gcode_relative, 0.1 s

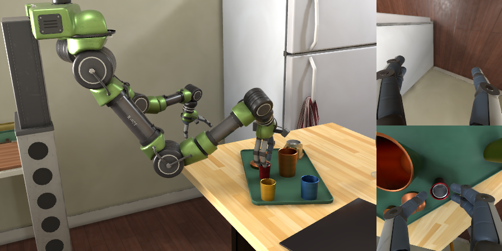R 615 -337 988, -1 -1 -100, -82 -58 2, 45, tips 0 -32 145, 12 30 147, -12 31 147. L 688 442 830, 45 16 -88, -89 4 -45, 126, tips 0 75 145, 12 -74 147, -12 -74 147. Base. Camera -115 -1489 1588, 34 88 -33, 93 -38 -4

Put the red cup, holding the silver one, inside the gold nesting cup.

T1 G91 G1 X-0.7 Y0.8 Z-2.0 A0.8 B-0.5 C0.0 S46.3
